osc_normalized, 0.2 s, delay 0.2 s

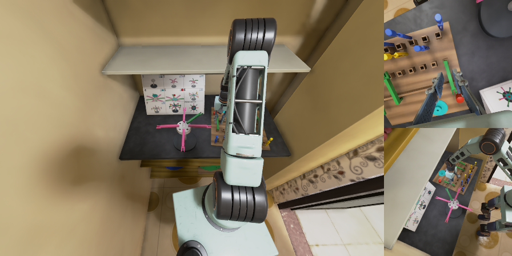R 509 -184 85, 1 0 -100, 32 95 0, 28. Camera -8 118 753, 59 -13 -80, -22 -98 0

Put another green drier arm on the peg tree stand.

[-0.010, -0.001, -0.083, 0.004, 0.014, 0.002, 0.59]
